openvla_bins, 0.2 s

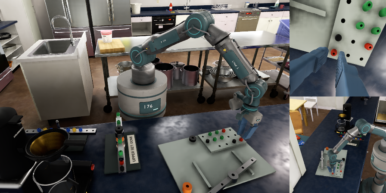R 478 180 959, 0 85 52, -29 -50 82, 23. Base. Camera 720, -1 -86 -52

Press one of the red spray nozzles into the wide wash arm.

129 129 128 128 128 128 65 128 128 128
